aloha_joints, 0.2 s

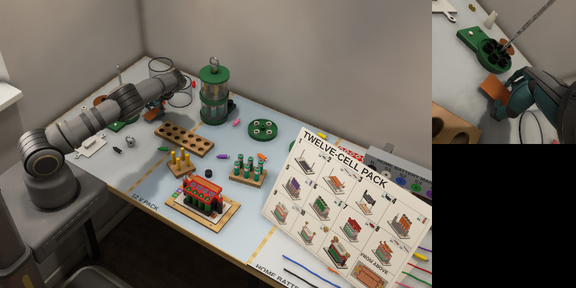R joints 28 71 44 63 -6 56 -92, 575 62 838, 0 -1 -100, 8 100 -1, 22, tips 14 15 91, 14 62 92, 5 37 54. Torso joints 566. Base. Camera -459 -913 2029, 60 40 -69, 56 -83 0
[0.488, 1.243, 0.768, 1.096, -0.096, 0.981, -1.598, 0.28, 0.014, 0.015, 0.091, 0.014, 0.062, 0.092, 0.005, 0.037, 0.054, 0.566, 0.000, 0.000, 0.000]

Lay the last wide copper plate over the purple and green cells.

[0.521, 1.132, 0.789, 1.159, -0.069, 0.999, -1.535, 0.09, 0.014, 0.024, 0.089, 0.015, 0.053, 0.089, 0.005, 0.038, 0.053, 0.566, 0.000, 0.000, 0.000]
